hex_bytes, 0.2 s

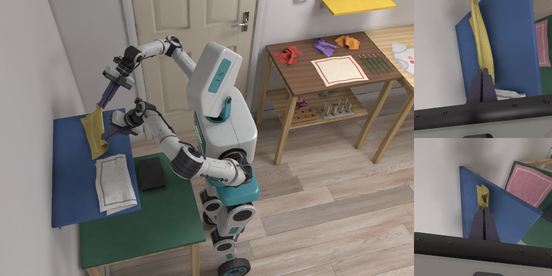R -447 1170 1184, -55 65 -52, 69 71 17, 2. L -401 1171 1000, -73 68 9, 68 71 17, 2. Base. Camera 2419, 1 76 65, 100 -1 0

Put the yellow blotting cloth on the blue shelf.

7F38BD7DB7D57ED811F9480B8B77DC7B77F37FBF9A800800800
